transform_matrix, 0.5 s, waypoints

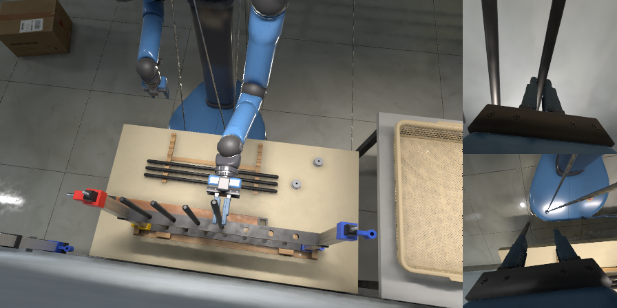R 140 -209 737, -7 0 -100, -8 100 1, 54. L 692 151 1070, 100 0 0, 0 100 0, 15. Base. Camera 819 217 2010, -33 -6 -94, -13 99 -2
right matrix: -0.994 -0.082 -0.067 0.140 -0.082 0.997 0.000 -0.209 0.067 0.005 -0.998 0.737; gripper: 0.054
left matrix: -0.003 -0.003 1.000 0.692 -0.002 1.000 0.003 0.151 -1.000 -0.002 -0.003 1.070; gripper: 0.015
base: 0.000 0.000 0.000

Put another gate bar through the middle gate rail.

left matrix: -0.008 -0.003 1.000 0.691 -0.001 1.000 0.003 0.151 -1.000 -0.001 -0.008 0.985; gripper: 0.000
